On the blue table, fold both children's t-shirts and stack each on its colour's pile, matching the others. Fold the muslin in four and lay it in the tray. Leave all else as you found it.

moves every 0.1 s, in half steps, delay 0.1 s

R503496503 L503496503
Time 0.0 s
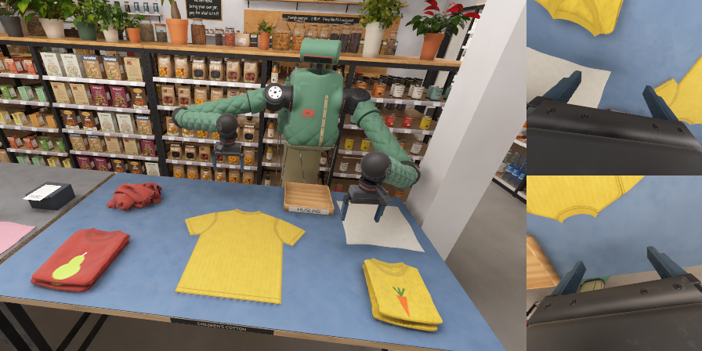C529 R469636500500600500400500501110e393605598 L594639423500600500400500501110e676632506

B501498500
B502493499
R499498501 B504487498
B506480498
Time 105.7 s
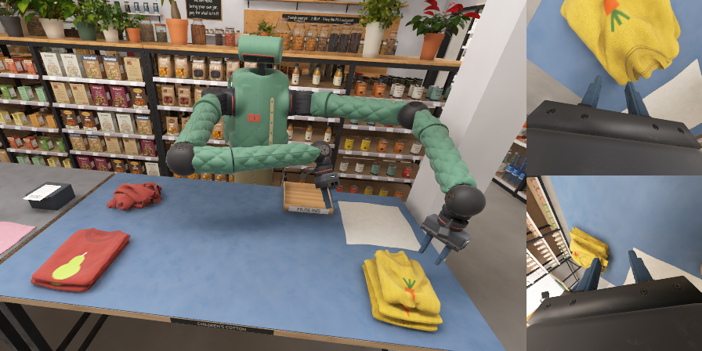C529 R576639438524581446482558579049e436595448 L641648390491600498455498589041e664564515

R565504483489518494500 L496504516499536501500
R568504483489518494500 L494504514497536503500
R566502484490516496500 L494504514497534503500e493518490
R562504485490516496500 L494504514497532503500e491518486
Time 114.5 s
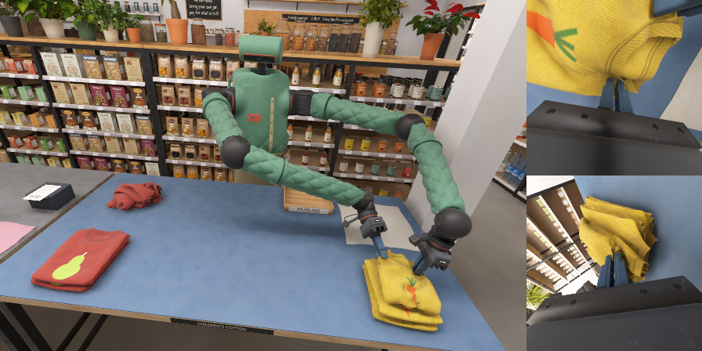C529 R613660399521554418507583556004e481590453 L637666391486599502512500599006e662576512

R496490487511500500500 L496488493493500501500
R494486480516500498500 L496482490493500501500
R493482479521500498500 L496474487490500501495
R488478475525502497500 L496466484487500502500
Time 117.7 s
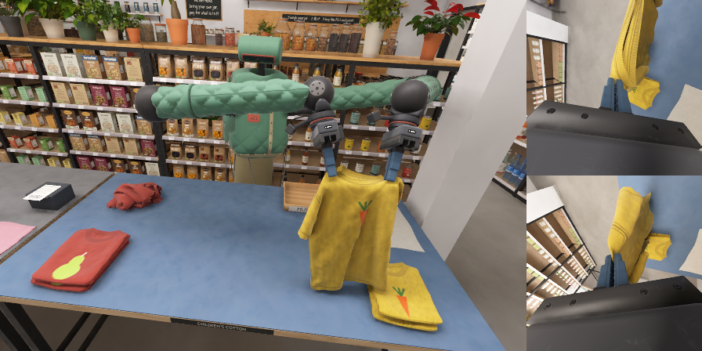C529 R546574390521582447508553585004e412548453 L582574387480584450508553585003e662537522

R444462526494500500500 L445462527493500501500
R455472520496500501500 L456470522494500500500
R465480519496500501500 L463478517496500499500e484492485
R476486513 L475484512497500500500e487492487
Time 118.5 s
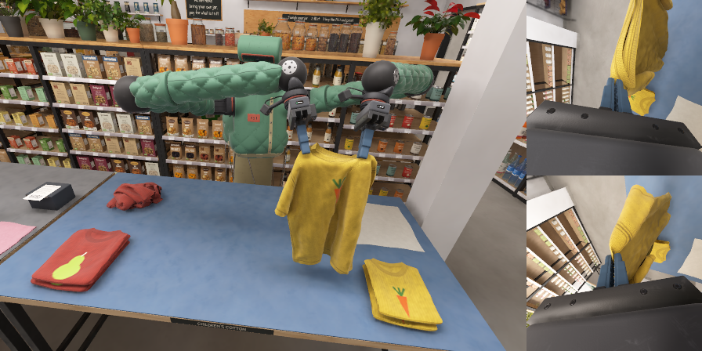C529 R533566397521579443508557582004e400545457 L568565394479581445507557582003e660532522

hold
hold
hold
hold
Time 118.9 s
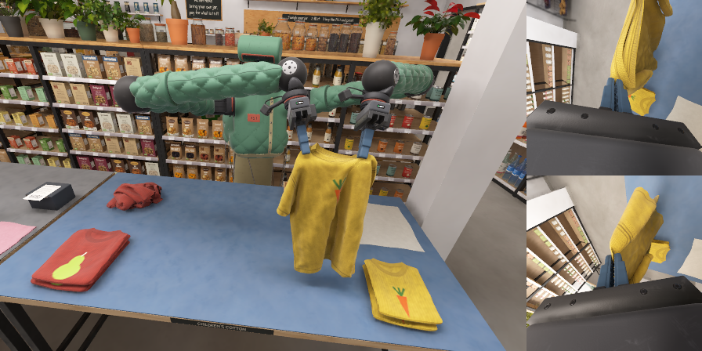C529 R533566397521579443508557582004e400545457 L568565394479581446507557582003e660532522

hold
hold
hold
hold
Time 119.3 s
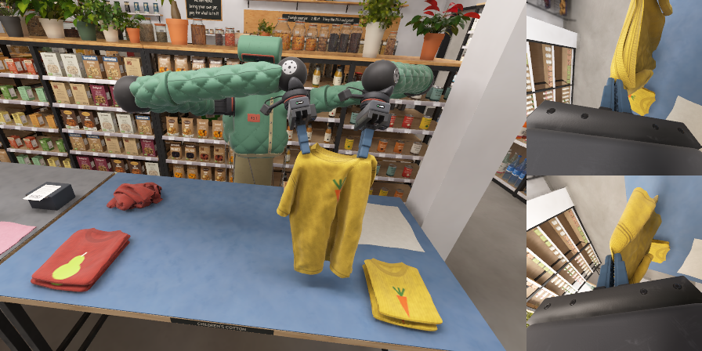C529 R533566397521579443508557582004e400545457 L568565394479581446507557582003e660532522

hold
hold
hold
hold
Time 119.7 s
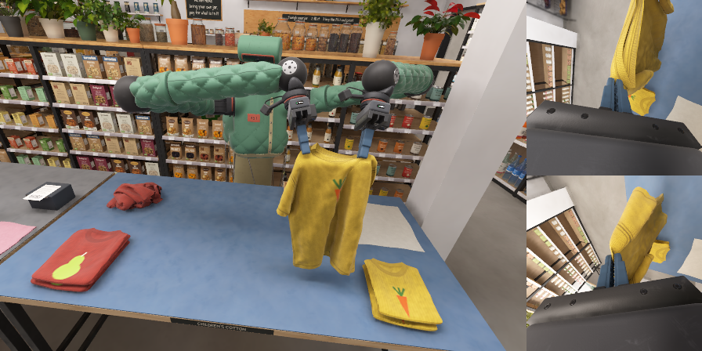C529 R533566397521579443508557582004e400545457 L568565394479581446507557582003e660532522

hold
hold
hold
hold
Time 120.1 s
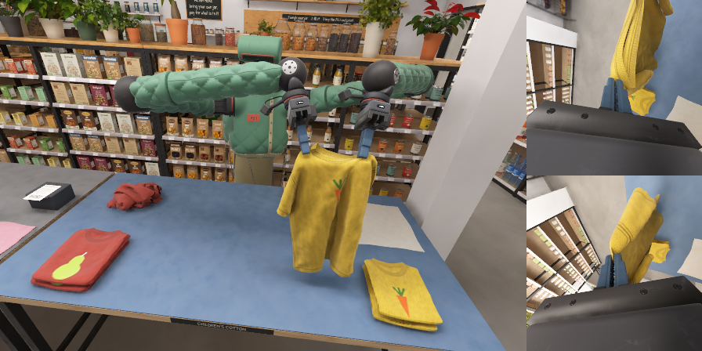C529 R533566397521579443508557582004e400545457 L568565394479581446507557582003e660532522

hold
hold
hold
hold
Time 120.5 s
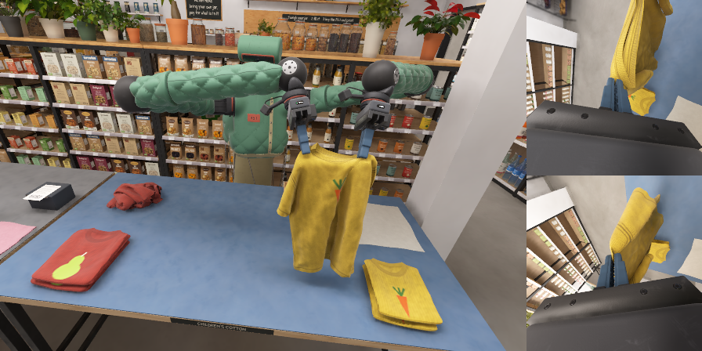C529 R533566397521579443508557582004e400545457 L568565394479581446507557582003e660532522

hold
hold
hold
hold
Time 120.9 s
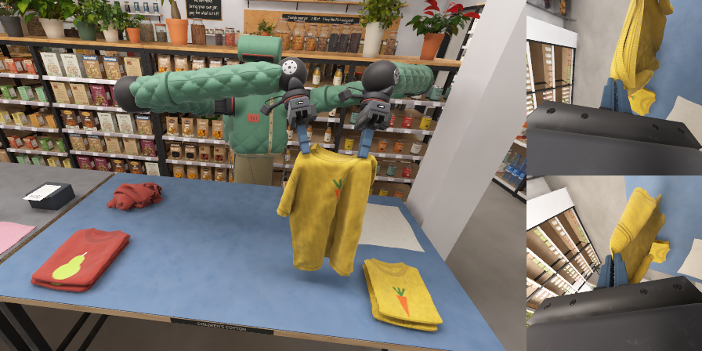C529 R533566397521579443508557582004e400545457 L568565394479581446507557582003e660532522

hold
hold
hold
hold
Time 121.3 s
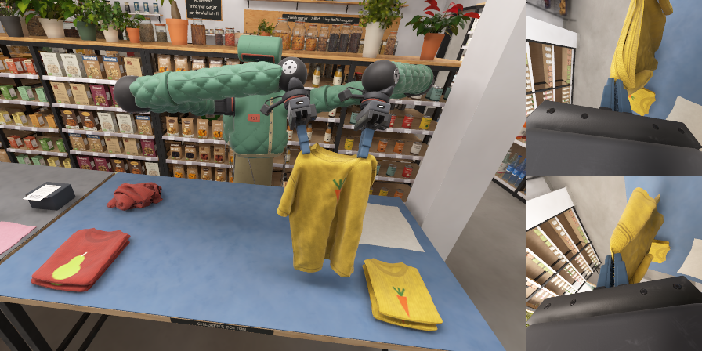C529 R533566397521579443508557582004e400545457 L568565394479581446507557582003e660532522

hold
R494496503 L496496504
R490494504 L492496506
R483494509 L486494509
R479494513 L480492511
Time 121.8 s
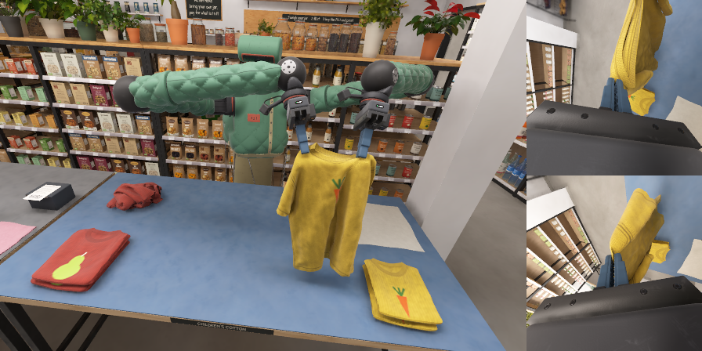C529 R532566397521579443508557582004e399545457 L567565394479581445507557582003e659532522

R472492514503500500500 L472492514501500499500
R466490517 L466490517
R461490520503500500500 L461490520503500500500
R456490524503500500500 L456490524503500500500e476490479
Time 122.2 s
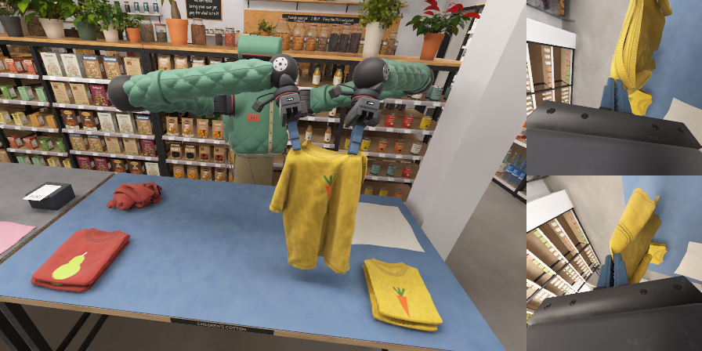C529 R525564401521580444507556583004e393545459 L561564397479582447507556583003e657530520

R449488529506500500500 L451490530504500499500e472486478
R445488533506500500500 L445488533504500499500e470486476
R439488536506500500500 L442486536506500500500e472488475
R437490542506500500500 L437488542506500500500e469486475
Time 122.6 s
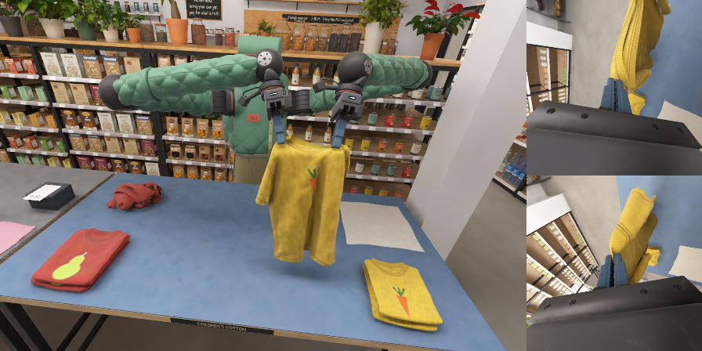C529 R516563406521582447507553584004e386545463 L551563403480584449508553584003e654526519

R435490546507500499500 L435490546507500499500e469488475
R434490550508500500500 L434490550507500499500e466484475
R431490556508500500500 L431488556507500499500e464480476
R433490560508500500500 L433488560508500500500e466482478
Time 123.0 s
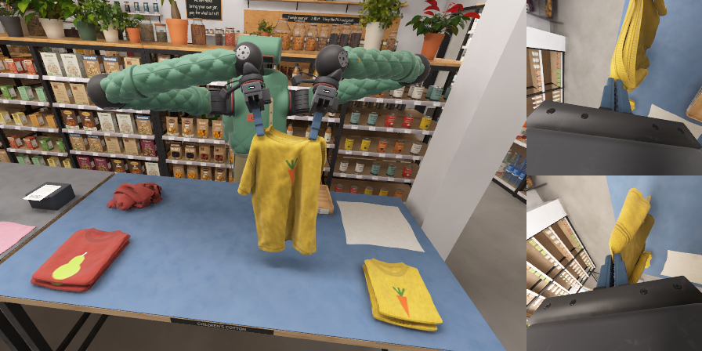C529 R502561416522584451508549587004e373546469 L537561412480586453508549587003e649521516

R435490563508500500500 L437492564508500500500e467484479
R442492561508500500500 L445492561507500499500e470486482
R447494563508500500500 L450494563507502499500e472488483
R450494565508500500500 L452494565508500500500e472486486
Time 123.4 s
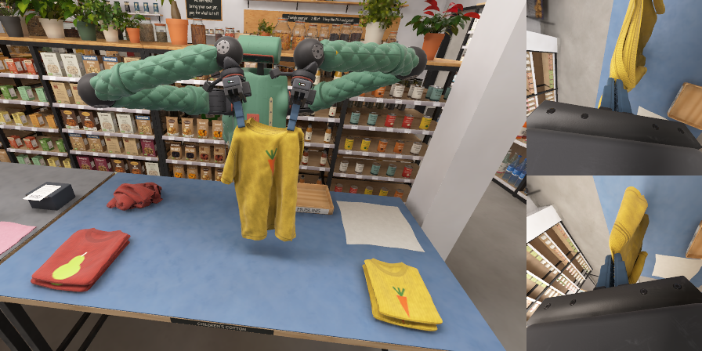C529 R488560428523587456508543590004e359548478 L523560425481589458508544590003e643515514

R455494565507500501500 L457494567508500500500e476488487
R461496568508502500500 L458496568508500500500e477488489
R465496570508502500500 L465496570508500500500e480488492
R468498570508500500500 L471496570508500500500e484490493
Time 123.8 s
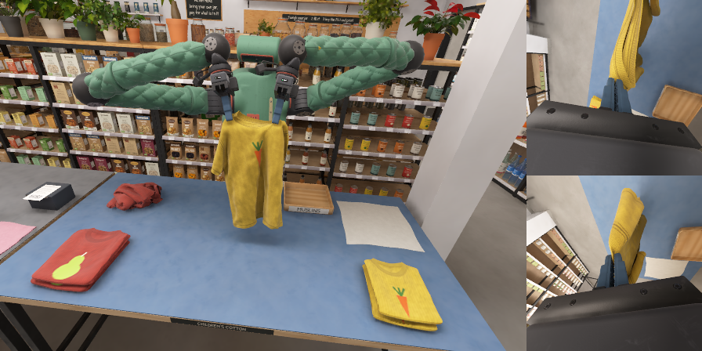C529 R477560444523589461509538592004e347549488 L512559441481592464508538592003e638510513

R474498572511500500500 L475498574510500499500e486492494
R477498578514500500500e475502526 L478500579513500498500e487492496
R481500588514500500500e478500526 L481500588516500498500e490492499
R482502601517500500500e476502527 L482502601516502498500e493492499
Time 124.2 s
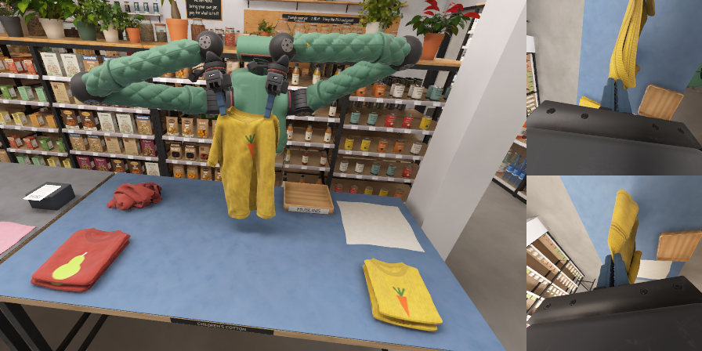C529 R471560458523592468509531595004e342549493 L507559455482594471508531595003e636507514

R484504610518500498500e478506526 L485504609518502498500e494494500
R484504613518500498500e476506527 L487504613518500498500e494494500
R487508610518500498500e479506524 L487508610518500498500e493496499
R489510602518498498500e482506521 L489510602518500498500e491498497
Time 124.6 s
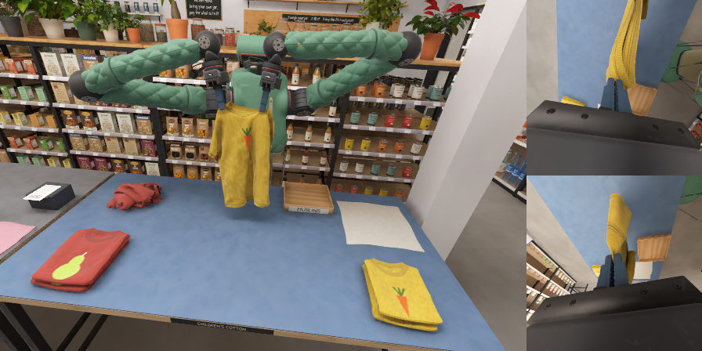C529 R467562484525595481509517598004e335549502 L503561481483597484509517598003e635503517

R492512588520498500500e485508519 L492512588518500498500e493502493
R492514568517500500500 L495514568518500498500e493508487
R496520544516500498500 L496520544516500498500e491514480
R499528518514500500500 L499530518513500498500e491522475
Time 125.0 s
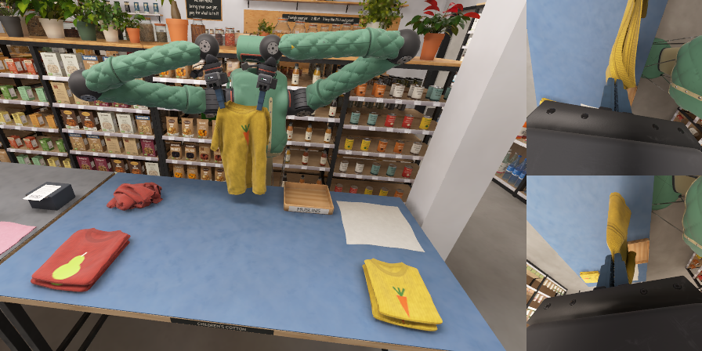C529 R465565498526596491509507599004e333549505 L501564495484599495509506599003e634502517

R499550490508500500500 L499552490510500499500e490532465
R500570469506500500500 L500570469506500500500e490542459
R497576458 L498574459503500500500e490546456
R497570455503500500500 L500570455503500500500e487544459
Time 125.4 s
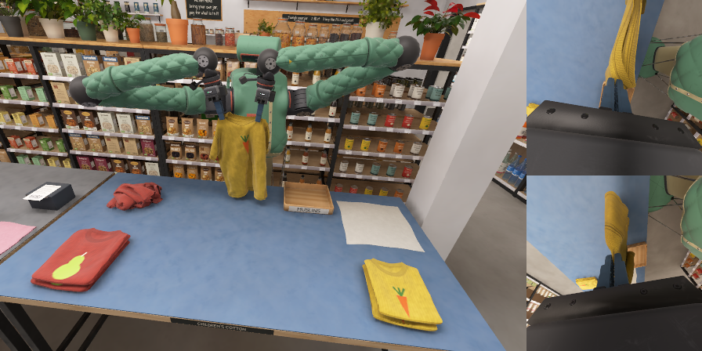C529 R464580493526597498509500600004e330558507 L500579490484599502509500600003e632510509

R497560455 L500562455
R498556451503500500500 L498558453503500500500
R497554446 L498554448
R498552442501500501500 L498552442501500499500e480540463
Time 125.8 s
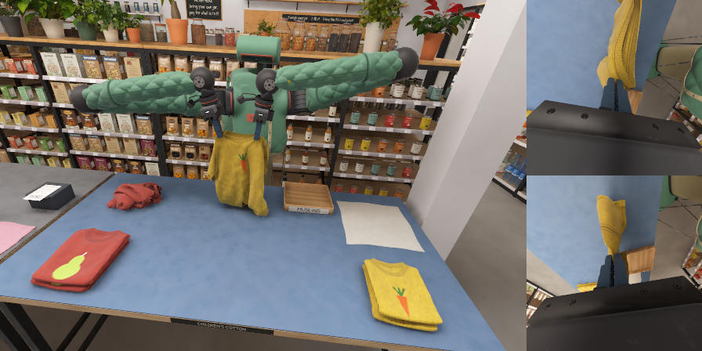C529 R463593482526597500509497600004e329565506 L499593479484599504509497600003e630519501

R497552441503500500500 L498552439503500500500e479538465
R497548438 L497548441503500500500
R495550436503500500500 L497550441
R495550436 L497550438503500500500
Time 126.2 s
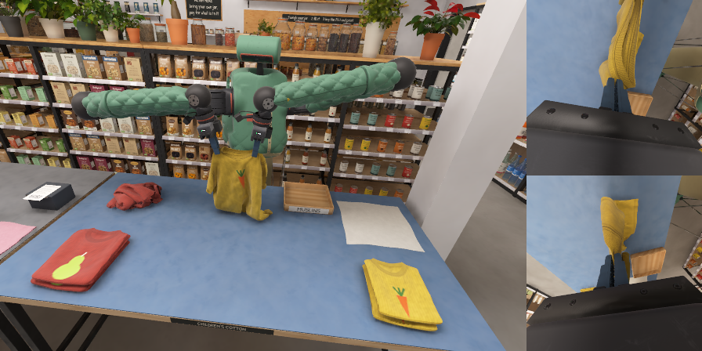C529 R462603470526596503509495600004e329569505 L498603467485599506509495599003e627524496

R497548438e511518483 L497550438e474546466
R497550438503502500500e513516482 L498552439503500500500e473542468
R495550439 L497548441503500500500e469544466
R495550439503500500500 L497550441503500500500e469546466
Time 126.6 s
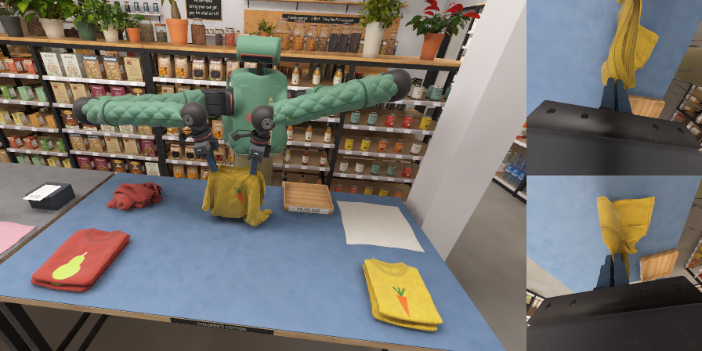C529 R461617454527596506509492599004e332574501 L497616451485598510509492599003e621535489

R497550441503500500500 L495552442503500500500
R497550441503500500500 L497550441504500499500
R497548441503500500500 L498550442
R497550441503500500500 L497550441503500500500
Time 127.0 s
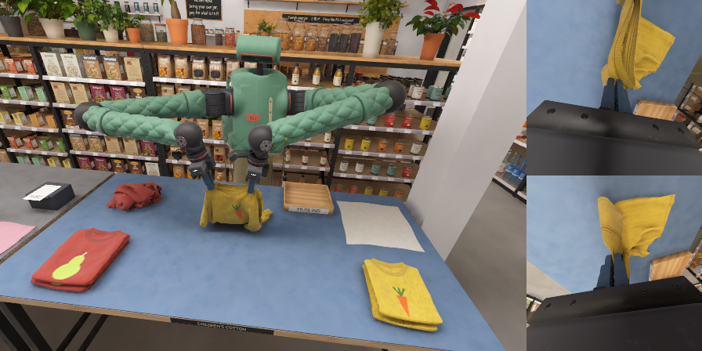C529 R460628441527596509509488599004e335579497 L496628438485598513509489599003e616544483

R497548441503500500500 L498550442503500500500e462550471
R495550439503500500500 L497550441504500499500e456548471
R495548439503500500500 L497548441503500500500e453550471
R495548439503500500500 L497550441503500500500e456556473
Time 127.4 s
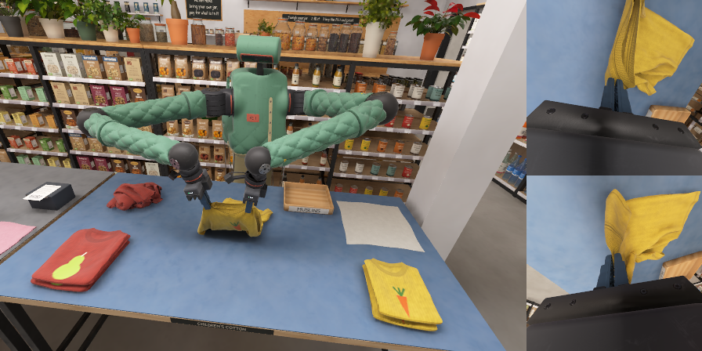C529 R459639429527596511508486599004e338582493 L495638426486598516509485598003e611551479

R497546441503502500500 L497548441503500500500e450554474
R497546441504502501500 L497548441504500499500
R495548439506500500500 L495546439504500499500
R495546439506500500500e541518461 L495546439506500500500
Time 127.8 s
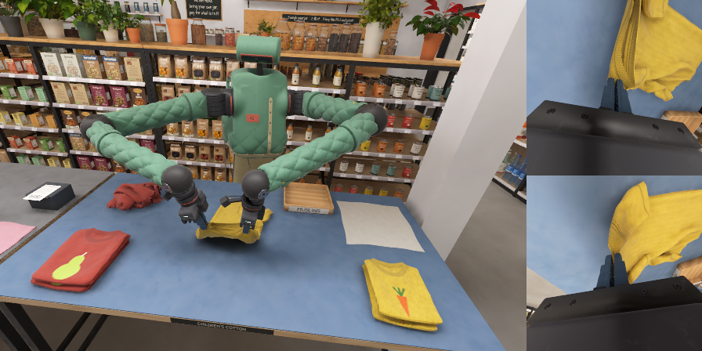C529 R458651413528595516509481598004e346588486 L493651410486597520510481598003e600563473

R495544442506500500500 L495544442507498499500
R497540441506500500500 L497542443507500499500e426560478
R497538446506500500500 L498538448506500500500e426550481
R495534451506500500500 L498534451506500500500e426554484
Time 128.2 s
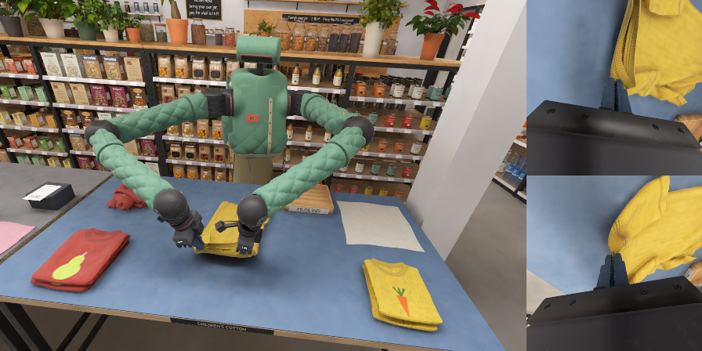C529 R457661400528594521509476597004e354590479 L492661397486596526509475597003e588573469

R497528458506500500500 L497530458504500499500
R497526460506500500500 L498526462504500499500
R498524465 L500524466
R500520469503500500500 L498522470503500500500
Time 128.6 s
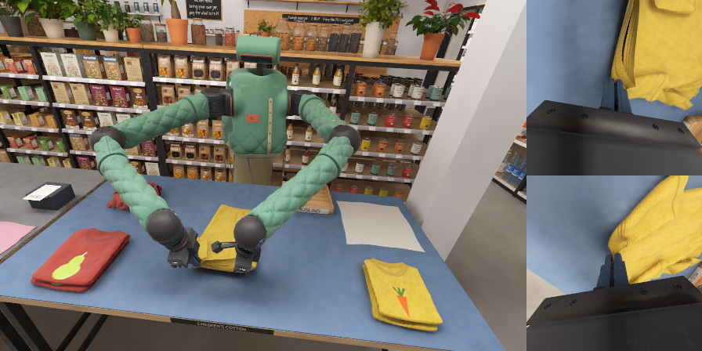C529 R456668391529593525508472596004e360594474 L492667388487595529509472596003e578581467

R498514473 L498518473503500500500
R498512479501500501500 L500512477501500499500
R500510483501500501500 L500510483501500499500
R498508487 L501506490
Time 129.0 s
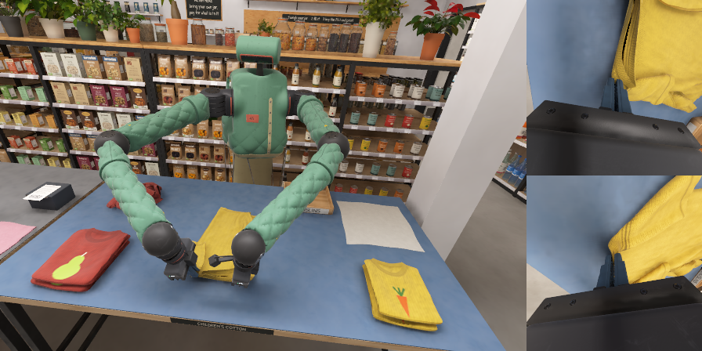C529 R456671386528592527508470595004e364596472 L491671383487594531509470595003e572585467

R500504492501500501500 L503502494501500499500
R501500496 L501500496
R501498499500500500500
L503498503
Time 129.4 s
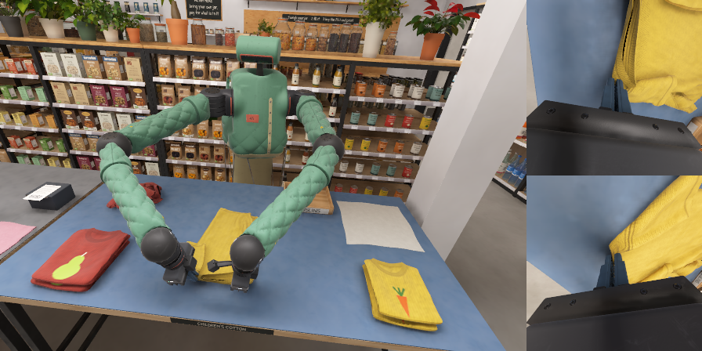C529 R455673384528592527508469595004e366597470 L491672381487594532509469595003e567588467

hold
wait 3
R503496503
hold
R503496503
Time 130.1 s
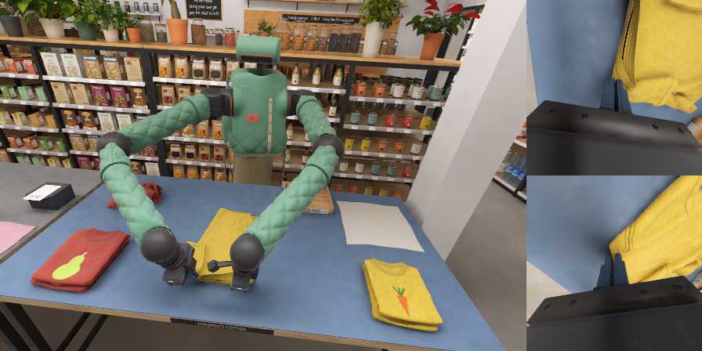C529 R456673384528592527508469595004e366597470 L491673381488594532509469595003e567588467

hold
hold
R501496507500500500514 L503496508500500500515e469514500
R502496513500500500526 L503496514500500500527e477512500
R503496514 L503494514e482516502
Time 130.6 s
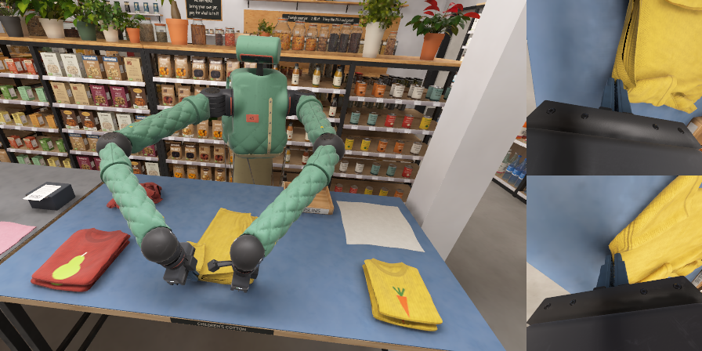C529 R456673385529592527508469595005e366597471 L491672382487594532509469595013e568587467

R503494514 L503494514e480518500
Le470516499
R500494503 L501496504
R499496490 L500498492
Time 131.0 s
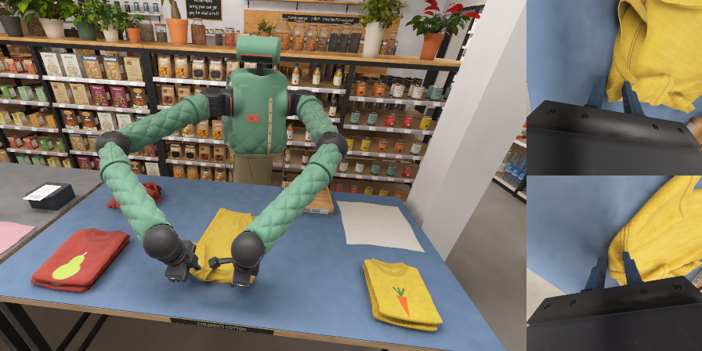C529 R456672386529592527508469595030e365597471 L491672383488594532509469595030e570586467

R500498477 L498498479
R501496470497500500500 L497496472497500500500
R498494470493500501500 L500496472493500501500
R497486477487500502500 L500488480489500503500
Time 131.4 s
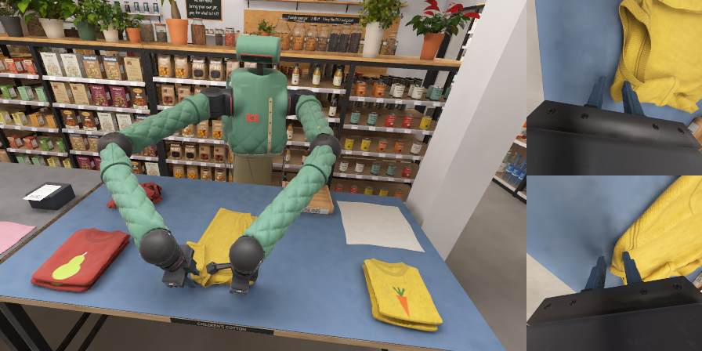C529 R455672380528592526508471595030e368597469 L490672377487595530509471595030e563588467

R500476486484500502500 L503476486484500502500
R501464490482500502500 L503464489482500502500
R500454489480502503500 L500454492480500503500e500476497
R500446492482502502500 L500446492482500502500
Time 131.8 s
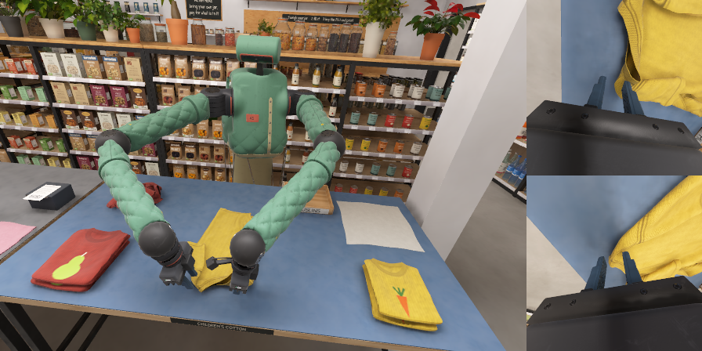C529 R455666376527595513509484598030e365593471 L490666374486597518509483598030e569581466

R501440493482500502500 L501438493482500502500
R500448497487500502500 L500448497484500502500
R501458499490500501500 L503458497490500501500
R503476500 L501478501496500501500
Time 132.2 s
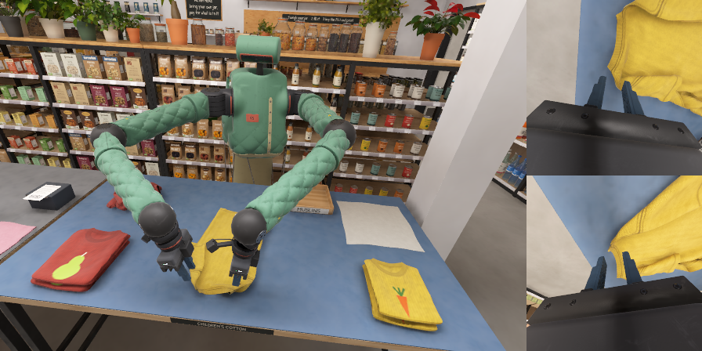C529 R455656375526596503509494599030e361589473 L490655372485599507510494599030e575573467

hold
hold
hold
hold
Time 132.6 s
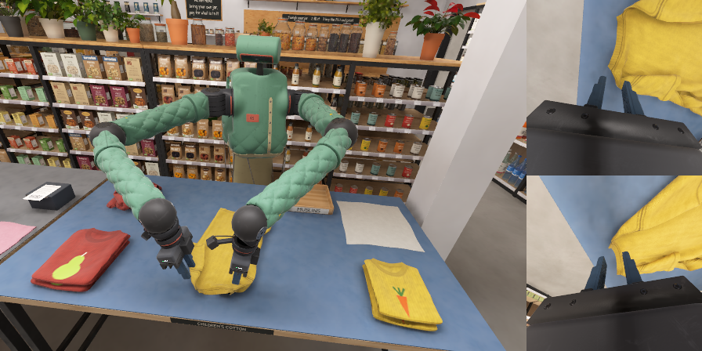C529 R455655375526596503509495599030e361588473 L490655372485599507509494599030e576573467

hold
L504494504
R501496504
L504496504
hold
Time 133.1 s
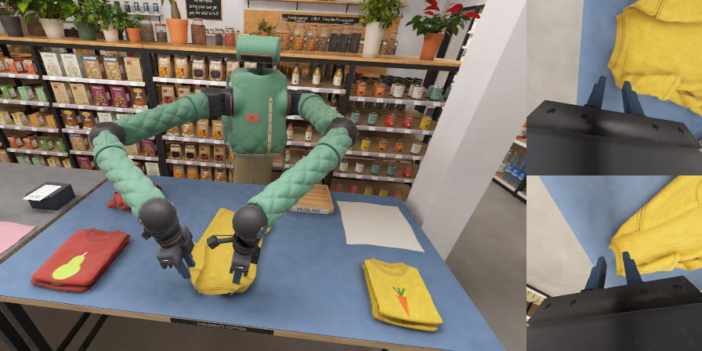C529 R455655375526596503509495599030e361588473 L491655372485599507509495599030e577572467

hold
hold
R500496508499498501500 L504496507499498499500
R500496514499494501500 L507494513499494499500
R499494527496490501500 L513490521501490499500e496498501
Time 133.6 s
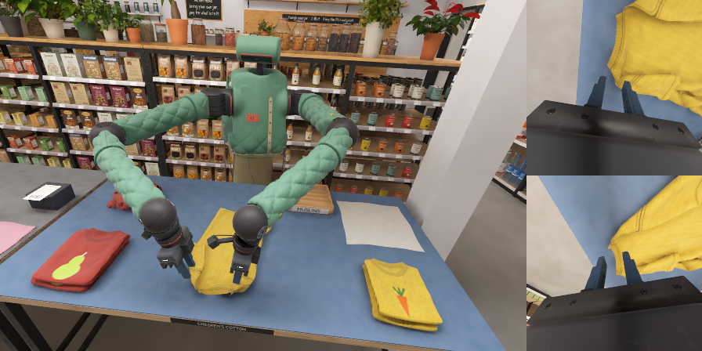C529 R455655376526597503508495600030e360588473 L491655373485599506508495600030e578571467

R500494540496484501503e493502504 L519488530501486499503e511494503
R499496552496480504500 L526486539500480497500e523490503
R499496564493474504505 L531486548501474496505e533486507
R498500571493472504500 L530488555501472496500
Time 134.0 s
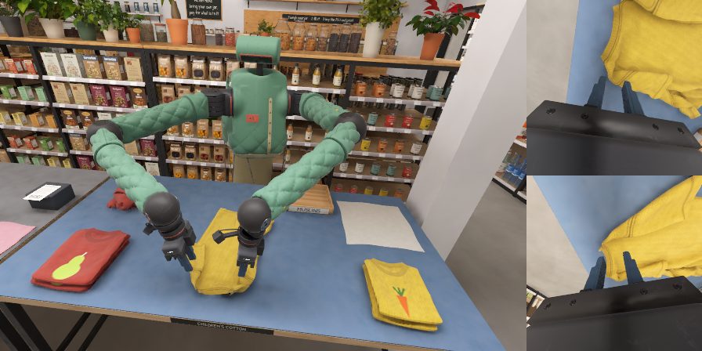C529 R455655383524597502498498600033e357587476 L494653378486599505498495600033e585566469

R498498574493470504500 L529488556501470496500
R499498575493470507500 L532490559501470496500
R499498578493470507503 L530492561501470496503e531478511
R501498576493470504500 L526492562501472496500
